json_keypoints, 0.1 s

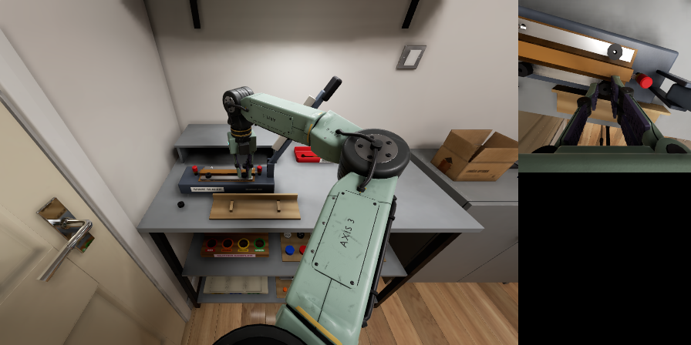R 772 59 93, 0 0 -100, 24 -97 0, 20. Base. Head 0 38. Camera 242 0 509, 78 1 -62, 1 -100 0
{"arm": {"points": [771.9, 59.0, 212.9, 766.9, 78.1, 92.9, 776.5, 39.5, 92.9]}, "base": [0.0, 0.0, 0.000], "head": [0.008, 0.671]}

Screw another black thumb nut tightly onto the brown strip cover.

{"arm": {"points": [773.0, 58.9, 211.9, 777.0, 74.3, 91.9, 768.4, 43.3, 91.9]}, "base": [0.1, 0.0, 0.000]}
